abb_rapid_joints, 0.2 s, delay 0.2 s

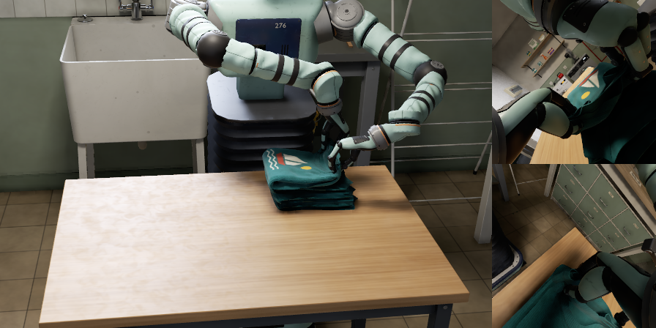R joints 101 14 -89 85 113 -69 19, 388 127 99, 0 -37 -93, 0 93 -37, 2, tips 12 32 104, 15 47 105, 3 47 105. L joints 55 54 -49 86 142 -67 -53, 506 128 98, 0 -37 -93, 0 93 -37, 1, tips 13 -35 103, 17 -48 105, 3 -49 104. Torso joints 238. Base. Camera 2079 -315 941, -88 12 -46, 12 99 2
T_ROB_R: MoveAbsJ [101.4,14.4,-89.2,84.8,113.1,-69.0,18.8], vmax, fine, tool0;
T_ROB_R: g_MoveTo 2.2;
T_ROB_R: Set_thumb [12.2,32.0,103.8];
T_ROB_R: Set_index [15.4,47.1,105.0];
T_ROB_R: Set_middle [3.2,46.5,104.6];
T_ROB_L: MoveAbsJ [54.7,54.0,-49.5,85.6,142.2,-67.1,-52.9], vmax, fine, tool0;
T_ROB_L: g_MoveTo 1.0;
T_ROB_L: Set_thumb [12.6,-34.8,102.8];
T_ROB_L: Set_index [16.7,-47.6,104.8];
T_ROB_L: Set_middle [2.9,-49.2,103.9];
Set_torso [238.0];
Set_base [0.0,0.0,0.0];

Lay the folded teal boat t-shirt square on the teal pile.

T_ROB_R: MoveAbsJ [100.7,13.2,-89.5,83.4,112.4,-68.6,18.5], vmax, fine, tool0;
T_ROB_R: g_MoveTo 0.0;
T_ROB_R: Set_thumb [15.2,52.1,94.8];
T_ROB_R: Set_index [16.5,34.0,99.3];
T_ROB_R: Set_middle [3.8,40.9,101.8];
T_ROB_L: MoveAbsJ [53.7,53.8,-49.3,85.0,142.2,-67.3,-54.1], vmax, fine, tool0;
T_ROB_L: g_MoveTo 0.0;
T_ROB_L: Set_thumb [15.5,-50.7,95.7];
T_ROB_L: Set_index [16.6,-34.9,99.5];
T_ROB_L: Set_middle [3.5,-45.1,101.9];
